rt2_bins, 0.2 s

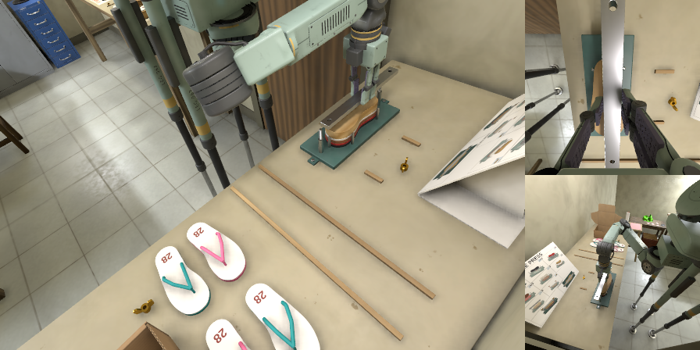R 529 141 125, 1 1 -100, 100 -1 1, 28. Base. Camera 917 -437 632, -57 33 -76, 66 74 -17

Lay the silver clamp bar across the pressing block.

0 122 115 125 128 128 128 216 128 128 128
